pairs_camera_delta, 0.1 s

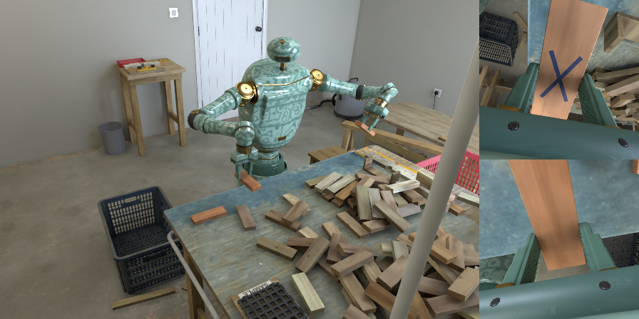R 19 68 1557, -1 88 48, -85 25 -46, 46. L 663 -174 1856, -51 85 13, 52 42 -74, 46. Base. Camera 935, 0 -87 -48

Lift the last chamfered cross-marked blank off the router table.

R: position x=-1 y=+0 z=+0 rotation rx=+0.0 ry=+0.0 rz=-0.1 grip=-10 | L: position x=+0 y=-1 z=+0 grip=-10 | base forward=-39 left=-7 turn_left=+1.0
